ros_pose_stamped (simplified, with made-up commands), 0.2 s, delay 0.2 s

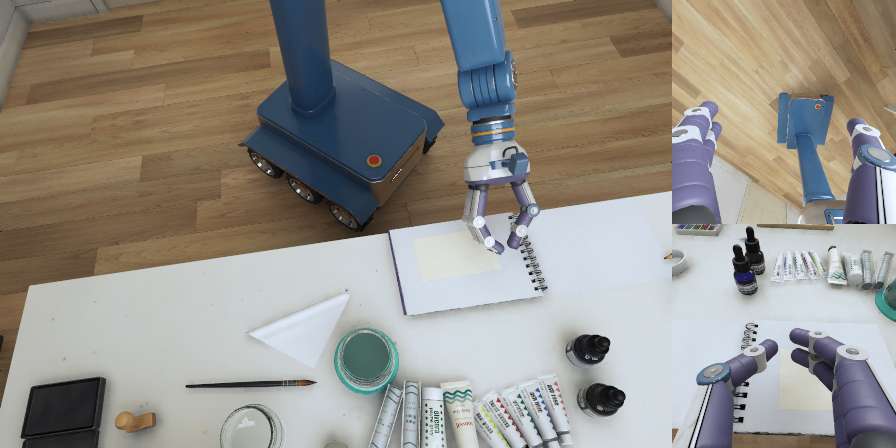R 708 -432 68, 57 -56 -60, -66 -75 7, 12, tips 0 -15 145, 12 14 146, -12 15 146. L 547 225 418, 0 0 -100, 0 -100 0, 126, tips 0 75 145, 12 -74 147, -12 -74 147. Camera 719 -776 661, -35 33 -88, 79 61 -8
right_pose: {position: {x: 0.7075, y: -0.4317, z: 0.0678}, orientation: {x: 0.843, y: -0.303, z: 0.404, w: 0.185}}
right_gripper: {position: 0.0118}
right_thumb: {thumb_x: 0.0000, thumb_y: -0.0148, thumb_z: 0.1449}
right_index: {index_x: 0.0115, index_y: 0.0137, index_z: 0.1465}
right_middle: {middle_x: -0.0115, middle_y: 0.0145, middle_z: 0.1462}
left_pose: {position: {x: 0.5468, y: 0.2251, z: 0.4185}, orientation: {x: 1.000, y: 0.000, z: -0.001, w: 0.000}}
left_gripper: {position: 0.1261}
left_thumb: {thumb_x: 0.0000, thumb_y: 0.0752, thumb_z: 0.1454}
left_index: {index_x: 0.0115, index_y: -0.0741, index_z: 0.1465}
left_middle: {middle_x: -0.0115, middle_y: -0.0741, middle_z: 0.1465}

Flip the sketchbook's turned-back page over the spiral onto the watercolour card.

right_pose: {position: {x: 0.7403, y: -0.4639, z: 0.0595}, orientation: {x: 0.842, y: -0.304, z: 0.403, w: 0.189}}
right_gripper: {position: 0.0136}
right_thumb: {thumb_x: 0.0000, thumb_y: -0.0158, thumb_z: 0.1452}
right_index: {index_x: 0.0115, index_y: 0.0146, index_z: 0.1468}
right_middle: {middle_x: -0.0115, middle_y: 0.0152, middle_z: 0.1464}
left_pose: {position: {x: 0.5470, y: 0.2249, z: 0.4184}, orientation: {x: 1.000, y: 0.000, z: -0.001, w: 0.000}}
